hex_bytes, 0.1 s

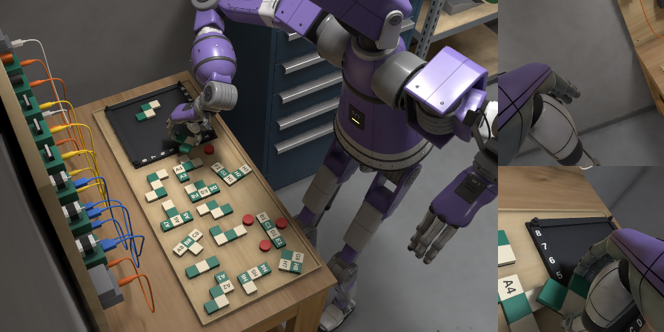R -151 1195 1073, 0 100 0, -91 0 41, 51, tips 15 14 124, 24 79 125, 7 79 125, -10 42 56. L 347 826 538, 0 100 0, 76 0 65, 96, tips 15 12 123, 21 -106 124, 4 -106 125, -13 -107 122. Base. Camera 1260, 2 77 63, 100 -2 0

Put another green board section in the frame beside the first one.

73792280080880692DA07800800800800800800800800800800800800800800800800800800000800800800800800800800800800800800800800800800
